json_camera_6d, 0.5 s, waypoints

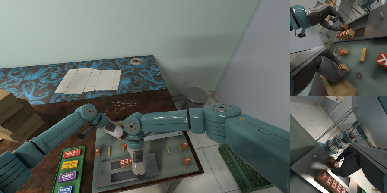R -31 308 561, -14 71 69, 18 71 -68, 14, tips 15 27 124, 16 67 125, 6 45 63. L -128 200 684, 9 49 87, -95 -23 23, 9, tips 15 -29 124, 16 -62 125, 7 -44 73. Base. Camera 1419, 0 -70 -72
{"right": {"position": [-0.031, 0.308, 0.561], "rotation": [0.974, -0.028, 0.224, 0.177, 0.708, -0.684], "gripper": 0.014, "thumb": [0.015, 0.027, 0.124], "index": [0.016, 0.067, 0.125], "middle": [0.006, 0.045, 0.063]}, "left": {"position": [-0.128, 0.200, 0.684], "rotation": [-0.314, 0.842, -0.438, -0.945, -0.234, 0.227], "gripper": 0.009, "thumb": [0.015, -0.029, 0.124], "index": [0.016, -0.062, 0.125], "middle": [0.007, -0.044, 0.073]}, "base": [0.000, 0.000, 0.000]}

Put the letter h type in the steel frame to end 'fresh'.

{"right": {"position": [-0.005, 0.284, 0.543], "rotation": [0.941, 0.312, -0.128, -0.315, 0.680, -0.662], "gripper": 0.015, "thumb": [0.015, 0.025, 0.124], "index": [0.015, 0.069, 0.125], "middle": [0.006, 0.043, 0.072]}, "left": {"position": [-0.128, 0.187, 0.643], "rotation": [-0.448, 0.800, -0.398, -0.882, -0.325, 0.341], "gripper": 0.000, "thumb": [0.015, -0.039, 0.122], "index": [0.017, -0.053, 0.122], "middle": [0.007, -0.044, 0.067]}, "base": [0.000, 0.000, 0.000]}
